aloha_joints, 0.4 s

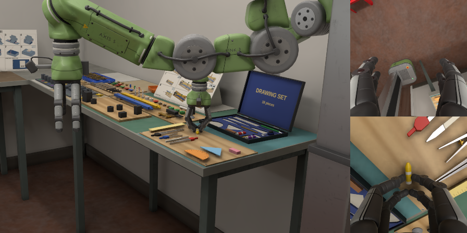R joints -11 52 -4 30 152 93 108, 647 -90 15, 0 0 -100, 57 82 0, 8, tips 18 -12 146, 18 12 146, -18 7 144, -18 -7 144. L joints 55 -18 89 45 114 155 -143, 320 532 217, 0 0 -100, 92 -38 0, 126, tips 18 74 147, 18 -74 147, -18 -74 147, -18 74 147. Torso joints 772. Base. Camera -635 862 495, 80 -53 -26, -55 -84 3
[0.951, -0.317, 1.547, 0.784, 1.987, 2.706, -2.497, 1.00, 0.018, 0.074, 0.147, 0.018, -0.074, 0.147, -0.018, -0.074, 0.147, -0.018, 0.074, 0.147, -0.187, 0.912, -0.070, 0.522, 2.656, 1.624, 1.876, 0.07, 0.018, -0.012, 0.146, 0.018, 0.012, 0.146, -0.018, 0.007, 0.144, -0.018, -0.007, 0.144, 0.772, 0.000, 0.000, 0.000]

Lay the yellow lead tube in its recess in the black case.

[0.952, -0.318, 1.548, 0.784, 1.986, 2.706, -2.497, 1.00, 0.018, 0.074, 0.147, 0.018, -0.074, 0.147, -0.018, -0.074, 0.147, -0.018, 0.074, 0.147, -0.186, 0.817, 0.015, 0.627, 2.602, 1.749, 1.809, 0.00, 0.018, -0.008, 0.144, 0.018, 0.006, 0.144, -0.018, 0.006, 0.143, -0.018, -0.006, 0.144, 0.772, 0.000, 0.000, 0.000]
